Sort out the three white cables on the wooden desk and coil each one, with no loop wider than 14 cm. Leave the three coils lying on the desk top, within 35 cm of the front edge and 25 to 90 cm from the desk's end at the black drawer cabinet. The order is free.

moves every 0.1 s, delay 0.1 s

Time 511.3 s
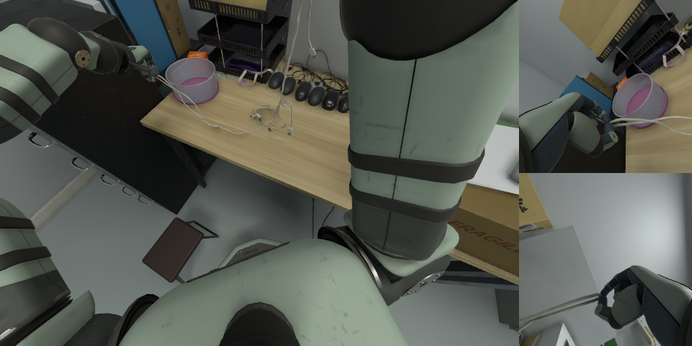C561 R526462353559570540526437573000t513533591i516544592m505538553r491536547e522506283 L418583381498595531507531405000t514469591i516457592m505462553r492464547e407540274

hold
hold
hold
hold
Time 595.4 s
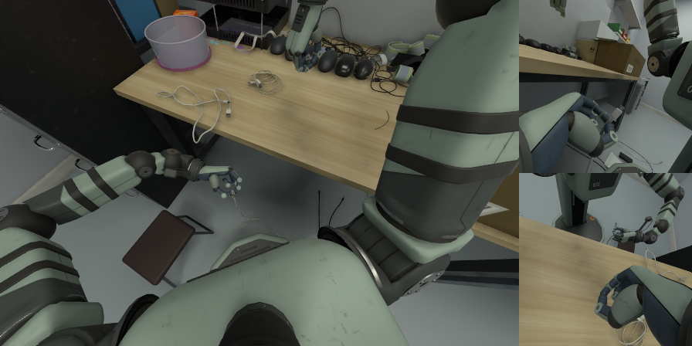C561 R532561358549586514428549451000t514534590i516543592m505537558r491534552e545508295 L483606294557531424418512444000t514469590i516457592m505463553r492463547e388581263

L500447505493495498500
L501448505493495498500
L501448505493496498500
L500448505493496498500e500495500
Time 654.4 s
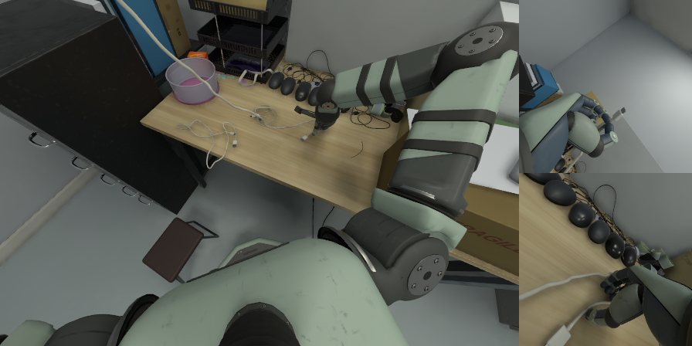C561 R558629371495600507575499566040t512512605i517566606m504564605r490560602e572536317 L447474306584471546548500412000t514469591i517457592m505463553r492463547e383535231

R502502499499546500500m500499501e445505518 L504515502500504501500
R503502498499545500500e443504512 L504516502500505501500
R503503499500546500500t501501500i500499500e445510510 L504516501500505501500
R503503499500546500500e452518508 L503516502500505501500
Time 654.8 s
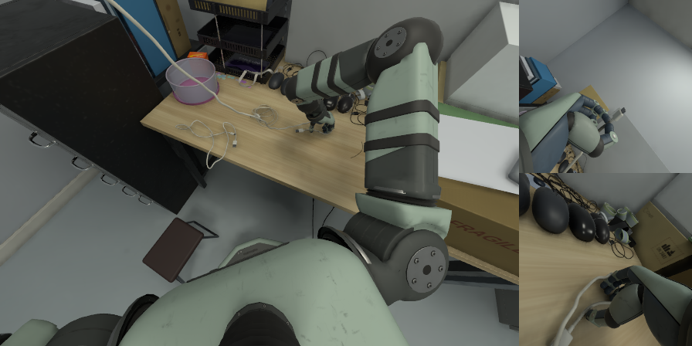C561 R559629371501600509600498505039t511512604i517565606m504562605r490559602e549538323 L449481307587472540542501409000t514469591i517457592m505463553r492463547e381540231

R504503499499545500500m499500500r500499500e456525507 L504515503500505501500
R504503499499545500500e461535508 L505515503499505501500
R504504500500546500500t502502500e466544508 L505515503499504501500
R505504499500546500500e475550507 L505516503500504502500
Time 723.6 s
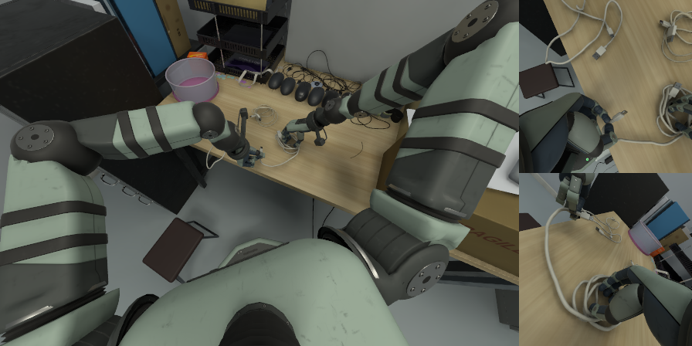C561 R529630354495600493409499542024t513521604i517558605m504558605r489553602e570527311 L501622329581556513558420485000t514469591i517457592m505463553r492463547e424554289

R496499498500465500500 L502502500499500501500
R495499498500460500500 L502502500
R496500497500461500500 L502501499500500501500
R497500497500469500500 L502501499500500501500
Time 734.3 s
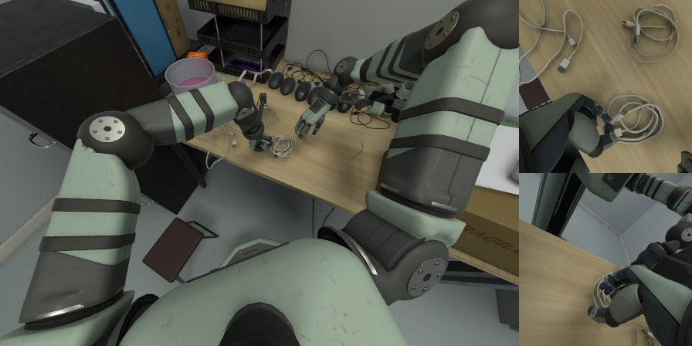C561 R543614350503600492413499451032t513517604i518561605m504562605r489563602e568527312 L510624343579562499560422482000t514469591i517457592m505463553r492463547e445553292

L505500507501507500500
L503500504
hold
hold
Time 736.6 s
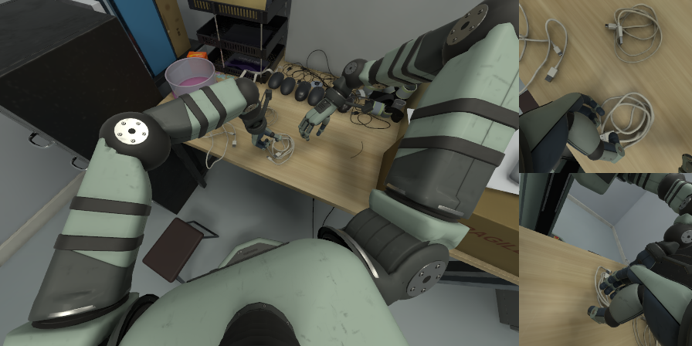C561 R545614349502600492409499459032t513517604i518561605m504562605r489563602e570526310 L512624346578562492558423476022t514485590i513437591m505464562r492466555e451554292

Rt500499500i500501500m500501500 L498498498
R499500498501498498500t500495500i500505500m500504500r500504500 L495492497500499499500
R499500497502496497500t500492500i500508500m500508500r500507500 L491485496500498499500
R498499496502495497500t500489500i500511500m500510500r500510500 L488483496500498500500
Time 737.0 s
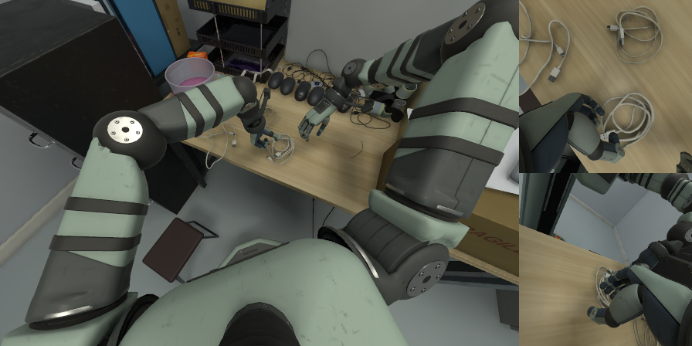C561 R545614349505600493410501457040t513514604i518565605m504566605r489566602e568525310 L510621346579561493558422477022t514485590i513437591m505464562r492466555e448552292

R498499496502495497500t500488500i500511500m500511500r500511500 L487483496
R498500496502495497500t500488500i500512500m500511500r500512500 L486484496501503503500
R498500495502496497500t500490500i500509500m500509500r500510500 L485485497502508507500
R497500495502496497500 L484485498503512509500
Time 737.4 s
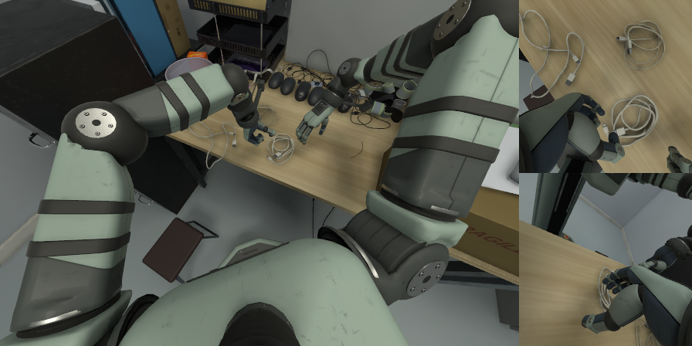C561 R545614348509600496413506450067t513500604i518579605m504579605r489580603e563523310 L505614345575565490561426473022t514485590i513437591m505464562r492466555e446546290

R496500495502495497500m500503500 L483485498503515510500e510487495
R492500492502493496500 L480485499504515510500
R487501489503492496500 L479486499504515510500
R480500487503491496500 L478486499503515510500
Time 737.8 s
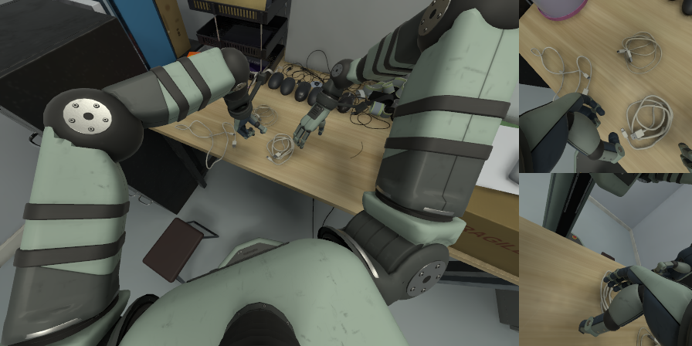C561 R542615345514599501419512443072t513497604i518581605m503582605r489582603e555520309 L496609345562576479563437456022t514485590i513437591m505464562r492466555e448540287

R475500484503490497500 L478486499503515511500
R472500483503490497500 L478488500504514511500
R471501483503491497500 L478490500504514510500
R472501485503491496500 L477491501504515510500
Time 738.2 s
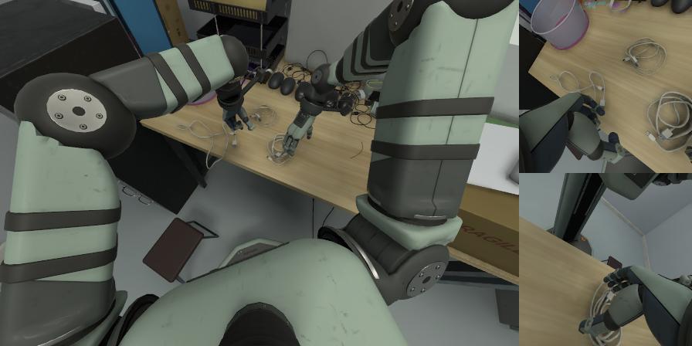C561 R531615339519598508429519433072t513497604i518581605m503582605r489582603e542516306 L486604345544585472561449439022t514485590i513437591m505464562r492466555e451534284

R475502487503491496500 L477492502504515510500
R479505489503492497500 L479494502504514510500
R482508491503494498500 L481496502504514510500
R484512493503495498500 L481498502505515507500
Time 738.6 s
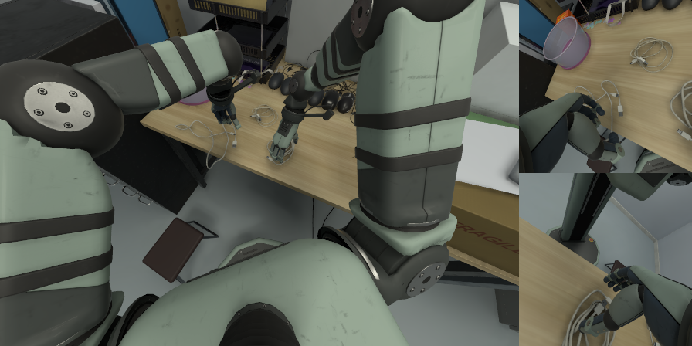C561 R521618335522596514438525426072t513497604i518581605m503582605r489582603e531516303 L477602346524592469552461424022t514485590i513437591m505464562r492466555e451529282

R486514494503495498500 L480499503506515504500
R490513496503495499500 L479499504507515501500
R495510498502496499500 L480499504508515501500
R498508499 L480498505508515501500
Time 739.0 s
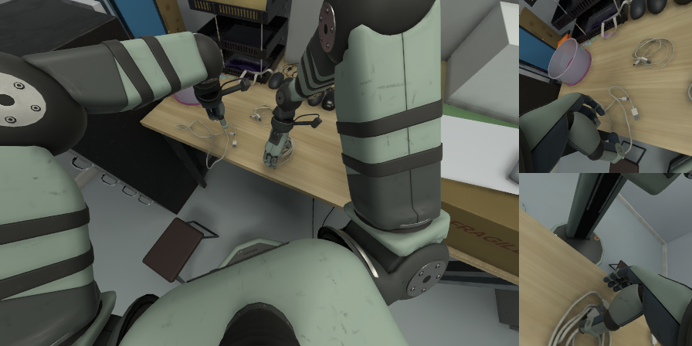C561 R518623334523595519443529423072t513497604i518581605m503582605r489582603e526517302 L469602348515595473537469412022t514485590i513437591m505464562r492466555e445527280

R499507499 L481498506507515501500
R500506500 L480499507507515501500
R500505500 L480500507507515501500
L480499507507515501500
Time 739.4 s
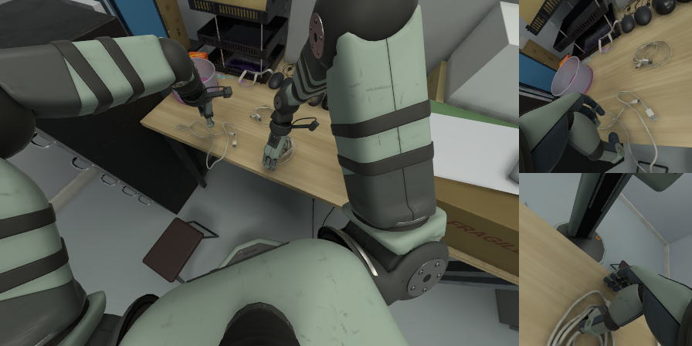C561 R517626335524595520444530423072t513497604i518581605m503582605r489582603e524520304 L460602351508598481517480404022t514485590i513437591m505464562r492466555e434525277

L480499508507515502500
L481499509508516502500
L480500510507516501500
L480499510507515501500
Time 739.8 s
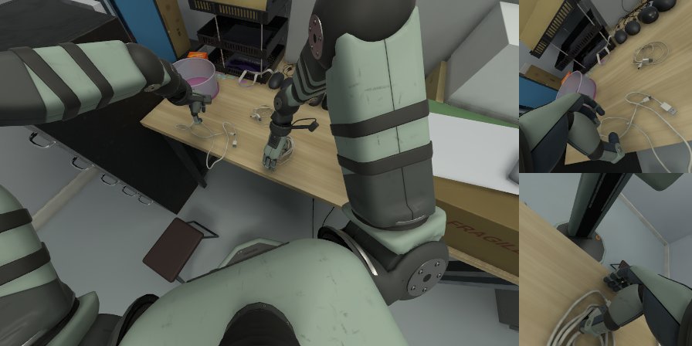C561 R517626335523595520444530423072t513497604i518581605m504581605r489582603e524520304 L452602356503599490494490401022t514485590i513437591m505464562r492466555e426525275

L482499509507514501500
L489499506505509501500
Rm499501500
L500499499500500500500
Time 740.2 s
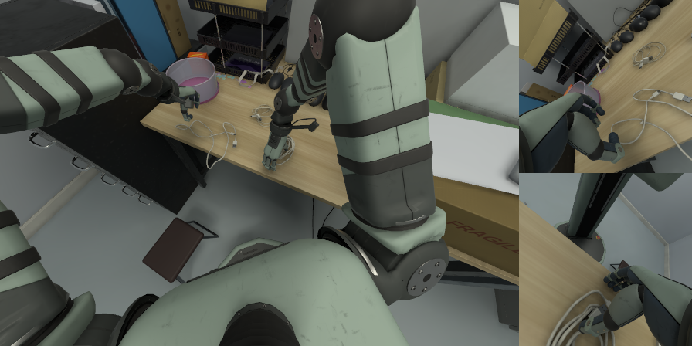C561 R517626335523595520444530423072t513497604i518581605m504581605r489582603e524520304 L446602360500600498477498403022t514485590i513437591m505464562r492466555e419528274

Rm499502500
R501500500
R503500504
R506500509
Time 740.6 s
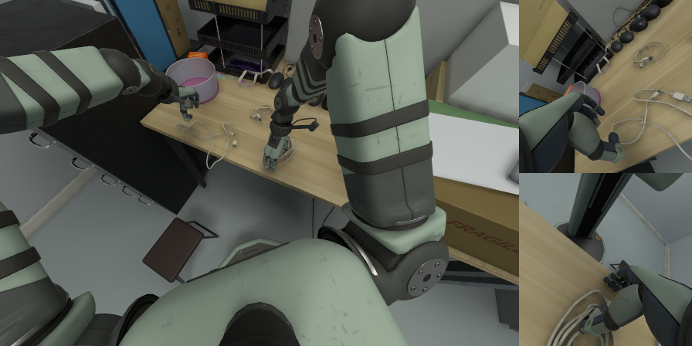C561 R518626335523595520444530422073t513497604i518581605m503583605r489582603e524520305 L446602360501600497478497403022t514485590i513437591m505464562r492466555e419528274

R508501513
R510501514
R512501517m500498500
R513501519m501498501
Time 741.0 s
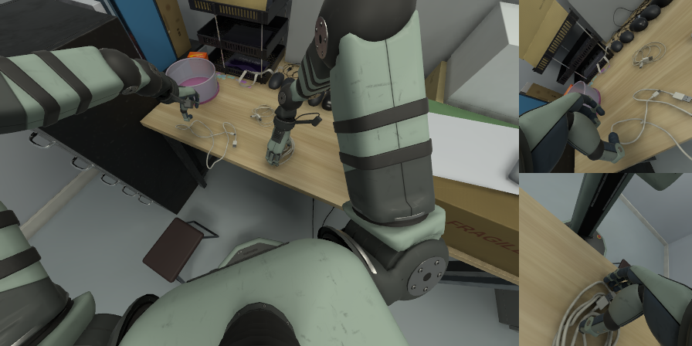C561 R521626341523595519444529422073t513497604i518581605m503584605r489582603e528522308 L446602360501600497478497403022t514485590i513437591m505464562r492466555e419528274

R514501520
R514500519m501498501
R513501517
R510501514
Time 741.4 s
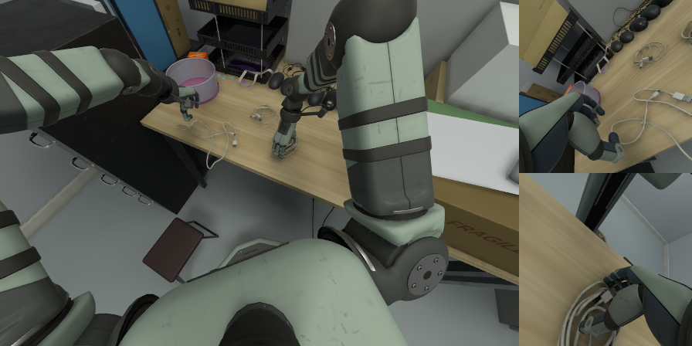C561 R527626349523595519444529422073t513497604i518581605m504582605r489583602e532526312 L446602360501600497478497403022t514485590i513437591m505464562r492466555e419528274

R506501508m499498500
hold
Rm499498501
hold
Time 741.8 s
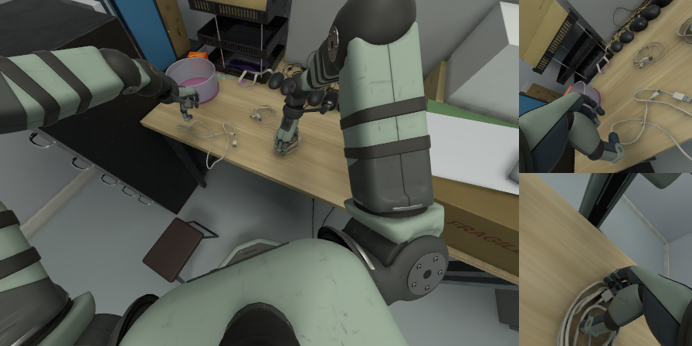C561 R528626351523595519444529422072t513497604i518581605m504581605r489583602e533527314 L446602360501600497478497403022t514485590i513437591m505464562r492466555e419528274

hold
hold
R505501505501501500500
R509501510501502500500
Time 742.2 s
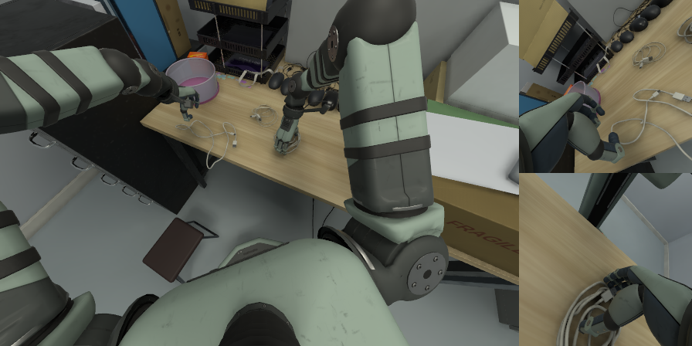C561 R529626352523595520444529423072t513497604i518581605m503581606r489583602e534527314 L446602360501600497478497403022t514485590i513437591m505464562r492466555e419528274

R513501514500503499500
R515501516500504499500
R517501517501504499500
R518501518501504499500m500499500
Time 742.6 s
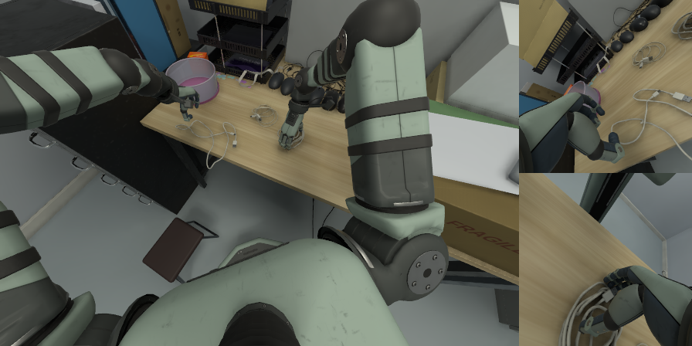C561 R534626359524595518440529425072t513497604i518581605m503581606r489583602e539530317 L446602360501600497478497403022t514485590i513437591m505464562r492466555e419528274

R518501518501504499500
R517501517501504500500r501499499
R514500515501503500500
R512500512500503499500m500501500r500499500
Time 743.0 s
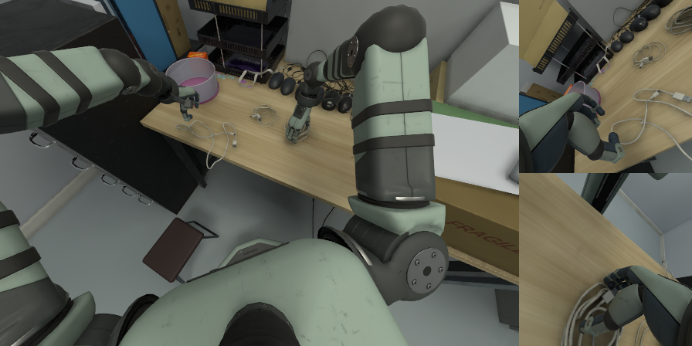C561 R541626366524595517437529428072t513497604i518581605m503581605r490582602e546534320 L446602360501600497478497403022t514485590i513437591m505464562r492466555e419528274

R508500508
R504500503501502499500
R499498498
R496494494m500499500 L500500499
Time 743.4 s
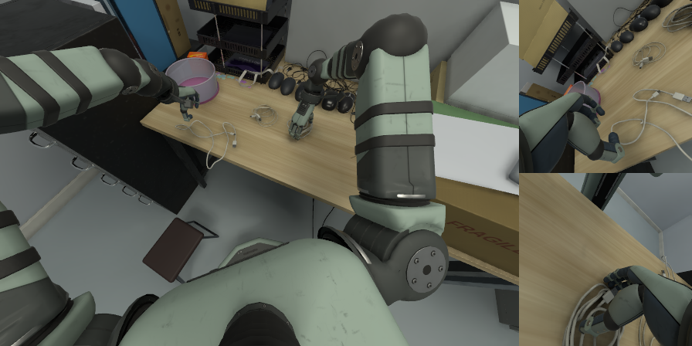C561 R543626368526595517435530430073t513497604i518581605m503582605r489582602e547535321 L446602359500600497478497403022t514485590i513437591m505464562r492466555e419528274

R492488489500502500500
R488482485500503500500
R485482484499503501500
R484484485497503503500
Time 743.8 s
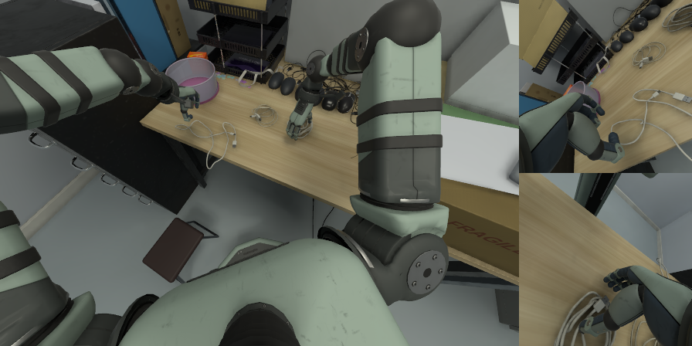C561 R538620363526595515432529432072t513497604i518581605m503581605r489582602e545529317 L446602359501600497478497403022t514485590i513437591m505464562r492466555e419528274

R483487486495504505500
R483489487494504506500
R482490487493504506500
R482491487494504506500
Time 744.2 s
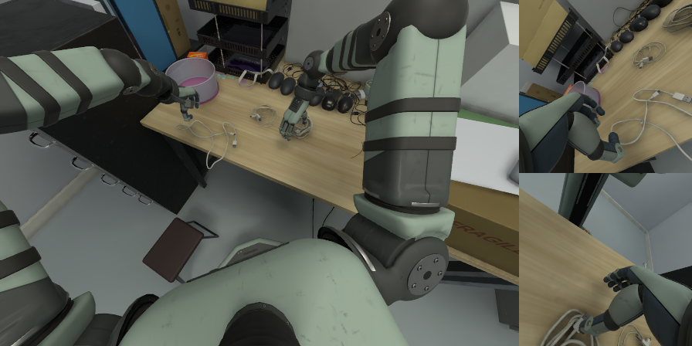C561 R532616358519598508427520434072t513497604i518581605m503581605r489582602e548527315 L446602359500600497478497403022t514485590i513437591m505464562r492466555e419528274

R488494492496503504500
hold
hold
R500500499
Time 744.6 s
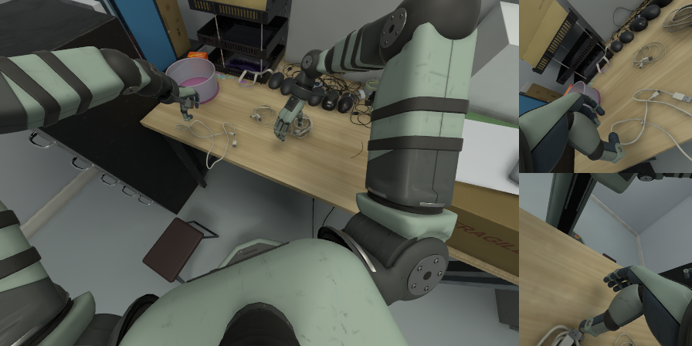C561 R528614355515599502424513436072t513497604i518581605m503581605r489582602e551527315 L446602360500600497478497403022t514485590i513437591m505464562r492466555e419528274

hold
Rt500499500i499501500m500495500r500499500
Rt500497500i498504500m500478494r500485498
Rt500495500i496506499m501460476r501461484
Rt500494500i496506499m502462462r502454463
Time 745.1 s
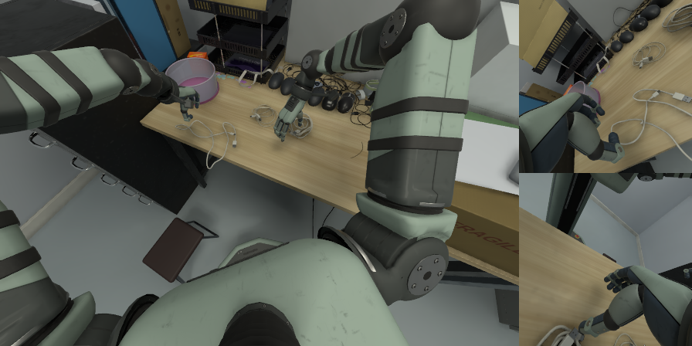C561 R528614355515599502424513436066t513494604i516585605m503560599r489565600e551527315 L446602359500600497478497403022t514485590i513437591m505464562r492466555e419528274

Rm502477467r502468458
Rr502488468
Rt500499500m500498494
Rm500499495
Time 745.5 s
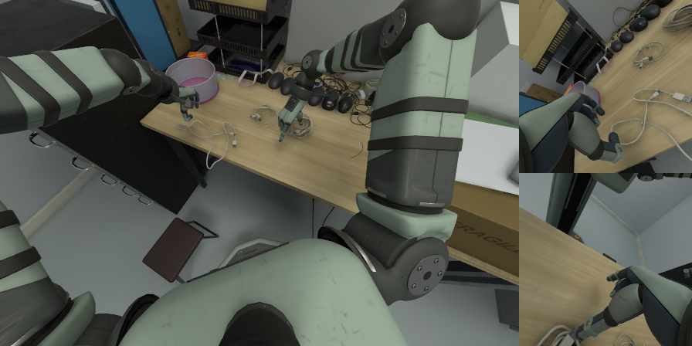C561 R528614355515599502424513436061t513490603i513589604m505537566r492533557e551527315 L446602359500600497478497403022t514485590i513437591m505464562r492466555e419528274

R497499498500501500500t500505501i500498500r500500498
R483501498501507502500t500509500i499495501
R467502499501513504500t500511496i500492501
R460503499501516505500t500511491i500491496
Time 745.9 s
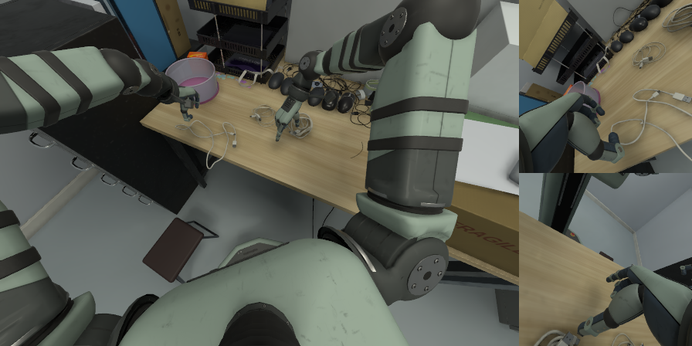C561 R520615355512599501418511444050t513498604i512584605m505536562r492533555e551527315 L446602360500600497478497403022t514485590i513437591m505464562r492466555e419528274

R460503498500517505500t500510488i500490492
R460503498501517505500t500510490i500490488
R459503498501517506500t501511494i500491490e497504502
R460504499501517506500t501511497i501490494
